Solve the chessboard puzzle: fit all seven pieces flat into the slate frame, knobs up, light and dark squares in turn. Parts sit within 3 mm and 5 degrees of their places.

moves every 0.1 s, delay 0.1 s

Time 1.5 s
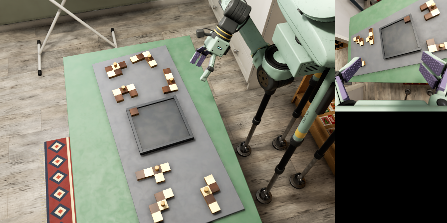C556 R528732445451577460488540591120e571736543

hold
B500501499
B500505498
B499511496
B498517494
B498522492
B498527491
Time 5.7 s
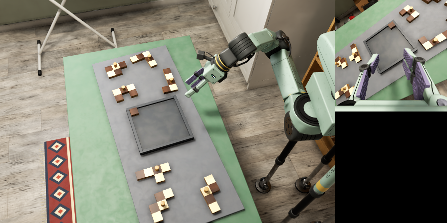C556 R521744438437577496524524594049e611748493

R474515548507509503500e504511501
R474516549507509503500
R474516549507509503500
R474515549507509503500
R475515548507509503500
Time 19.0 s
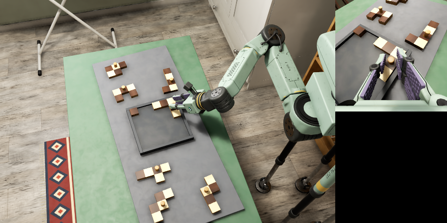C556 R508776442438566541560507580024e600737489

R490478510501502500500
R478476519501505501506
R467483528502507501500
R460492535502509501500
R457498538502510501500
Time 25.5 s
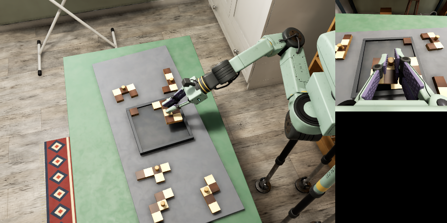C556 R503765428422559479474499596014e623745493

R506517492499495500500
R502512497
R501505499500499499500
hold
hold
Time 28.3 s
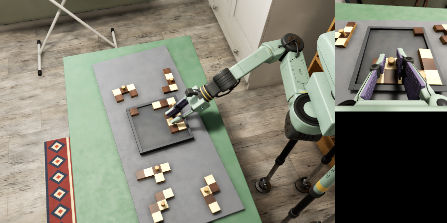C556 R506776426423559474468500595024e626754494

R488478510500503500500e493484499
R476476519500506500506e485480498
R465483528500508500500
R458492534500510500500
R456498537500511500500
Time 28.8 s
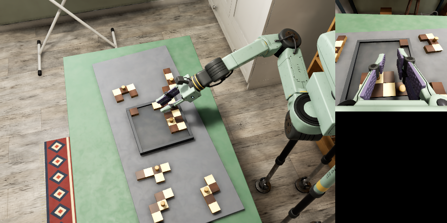C556 R497766433422559480475500597027e620746493

R455500538500512500500
R456500537500512501500
R455501538501512501500
R455503537501511501500
R457505535501511500500
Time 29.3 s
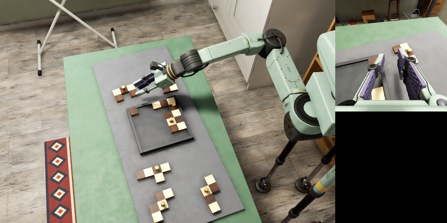C556 R473766453419559496495500600030e604745492

R463509531500510500500
R470512525500508501500
R482513515501505501500
R491512508501503501500
R498507503
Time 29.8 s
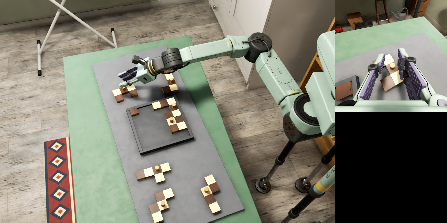C556 R456770468420559507509500600030e591746488

R500503501
hold
hold
R500507500e500500500
R501514500
R501516500
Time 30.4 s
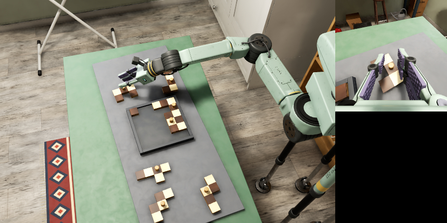C556 R455772469419558509511500599030e591748488

R500514500
R500509500
R500506500
hold
hold
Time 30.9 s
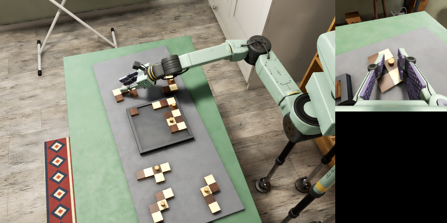C556 R455779469419558509511500599030e591751489

R500500500500500499470
hold
R500500500500500500500
hold
hold
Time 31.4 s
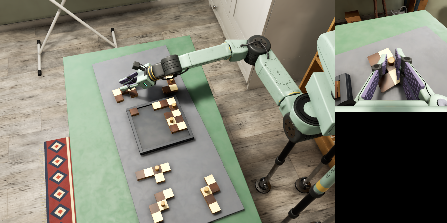C556 R455780469420559509511500599018e591751489

hold
hold
hold
R500493500
R501485499
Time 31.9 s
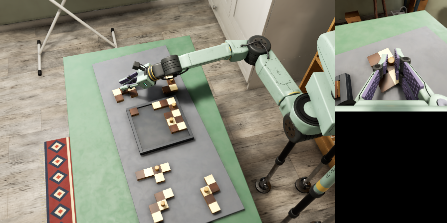C556 R455779469420559509511500599014e591751489

R505472494
R510464488500501500500
R519468476500502500500
R528478465500502500500
R533490458500502500500e511483500
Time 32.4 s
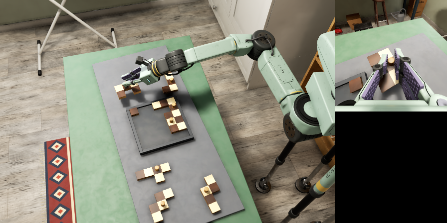C556 R461765461420559510512500599014e593743488

R535497456500502500500
R535500455500503500500
R535501456
R532503460499502499500
R529507464499502499500
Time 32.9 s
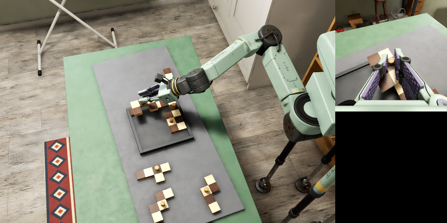C556 R479764438420558514517499599014e597736488

R521513472
R514518481500501500500e494498497
R506516491e495501498
R503511496
R501506499500500499500
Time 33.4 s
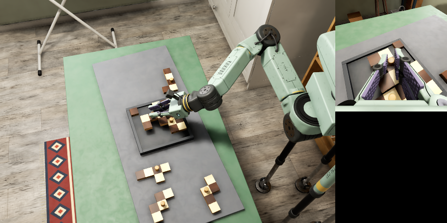C556 R488770428420558516519500598014e595735487

hold
hold
hold
R500501500
R500502500
R500504500
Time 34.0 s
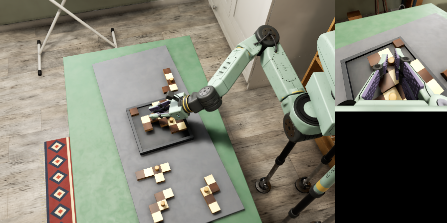C556 R488771428421559516519500598014e595736487

R500505500
R500506500
R500507500
R500507500
R501505500
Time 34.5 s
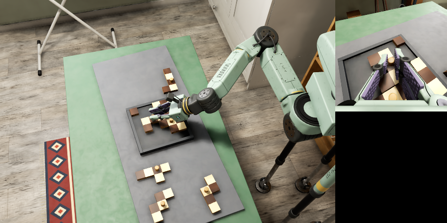C556 R488774428421559516519500598014e594737487

R501504500
hold
R500501500
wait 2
R500501500500500500510
R500501500500500500509
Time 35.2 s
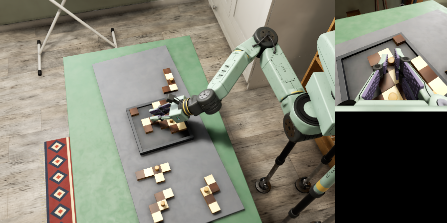C556 R488776428421559516519500598014e594739488

hold
hold
hold
hold
R500493500
R500486501500501500500
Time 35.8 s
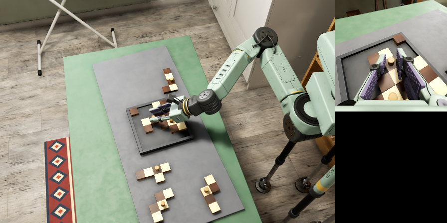C556 R488776428421559516519500598024e594739488

R502479507500505500500
R504475513500510500506
R507481519500514500500
R508491522500517500500e498484494
R508498524500519500500
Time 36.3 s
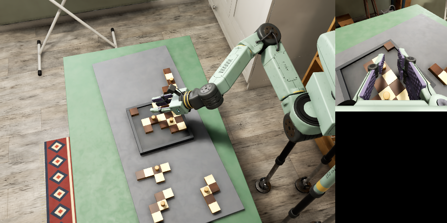C556 R490766434424559528534500594030e595732486

R508499525500519499500
R509500525500519499500
R509501524500519500500
R508500524500519500500
R508499525500519500500
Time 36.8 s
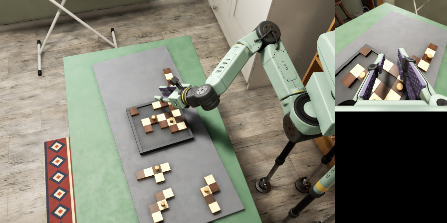C556 R495766447438559552564500577030e592727484

R508500525500519499500
R508501525500519499500
R508500525500520500500
R508500525500520500500
R508500525500519500500
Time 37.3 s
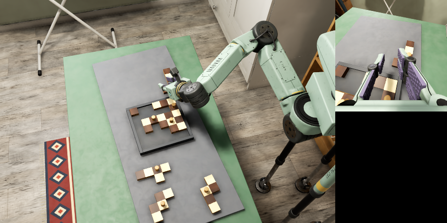C556 R499766460460560569587500550030e589725481

R508501525500518500500
R508503525500518500500
R508505524500518500500
R507509521500516499500
R505511517500512500500e495497496
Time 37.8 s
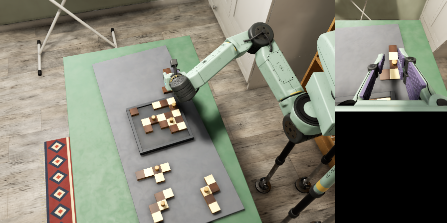C556 R504768473485560578598500519030e585726480

R503512510500508500500e497492495
R502510505500504500500e498493496
R501507501e499497498
hold
hold
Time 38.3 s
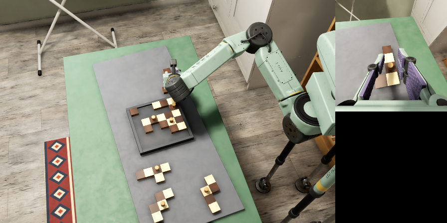C556 R505773477494560579600500508030e584724478

hold
R499506500
R499513499
R499515499
R500513499
R500509500
